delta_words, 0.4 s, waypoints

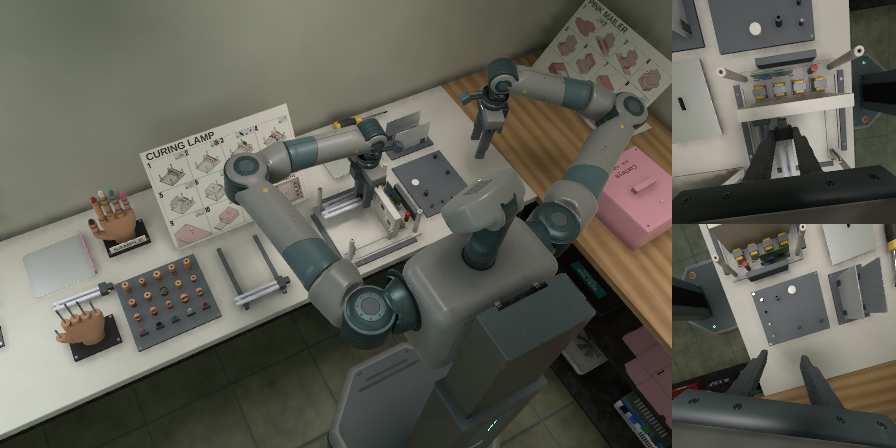R 458 1276 1164, 0 100 0, -4 0 100, 60. L 133 1375 1038, 0 100 -1, 47 0 -88, 31. Base. Camera 1464, 3 82 57, 100 -4 0

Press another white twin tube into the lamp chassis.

R left 1 tipaway 0 L right 9 away 6 tipaway 0 close 31 B500500500
